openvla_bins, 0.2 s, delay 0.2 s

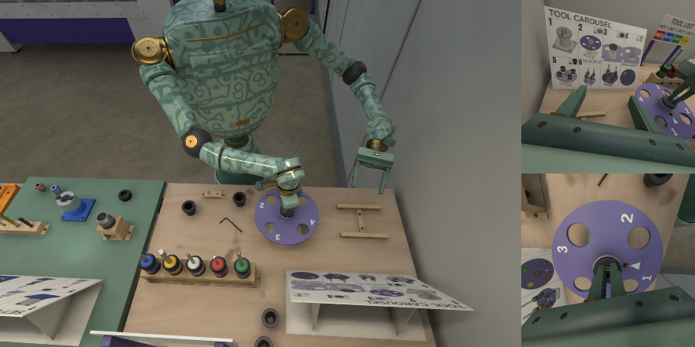R 84 116 930, 3 59 80, -21 -78 59, 9. L 345 43 877, -29 94 -18, -95 -25 21, 75. Base. Camera 971, -3 -59 -81

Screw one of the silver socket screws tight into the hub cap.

128 128 128 128 133 135 0 128 128 128 128 128 128 174 128 128 128
